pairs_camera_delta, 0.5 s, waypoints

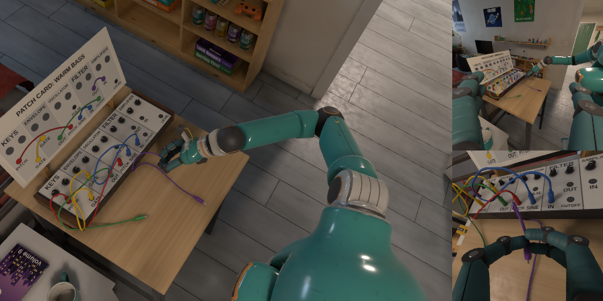R -185 26 1087, -84 23 49, 24 -64 73, 0, tips 0 -9 129, 12 4 130, -12 10 130. L -159 360 607, 4 -83 55, 98 13 13, 126, tips 0 75 145, 12 -74 147, -12 -74 147. Base. Camera 1071, 15 -48 -86

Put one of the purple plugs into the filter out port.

R: position x=-53 y=-81 z=+19 rotation rx=+12.5 ry=-33.2 rz=+3.0 thumb thumb_x=+0 thumb_y=+17 thumb_z=-13 index index_x=+0 index_y=-13 index_z=-8 middle middle_x=+0 middle_y=-15 middle_z=-9 | L: position x=+0 y=-1 z=+0 rotation rx=-0.1 ry=+0.2 rz=+0.0 | base forward=+0 left=+0 turn_left=+0.0
